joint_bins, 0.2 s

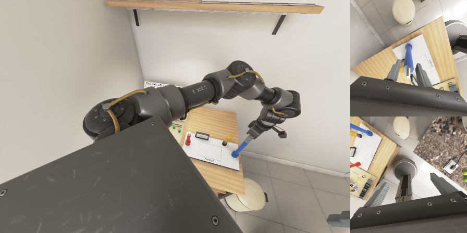R joints 128 27 -92 137 -74 35 -156, 353 -160 536, 0 0 -100, 0 -100 0, 110. L joints 90 4 -118 56 -67 15 -124, 636 132 251, 0 1 -100, -100 -3 0, 39. Torso joints 921. Base. Head 58 49. Camera 93 66 834, 35 56 -75, 85 -53 0

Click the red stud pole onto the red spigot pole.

128 128 128 127 128 128 127 255 140 130 132 135 119 133 130 90 128 128 128 128 128 128
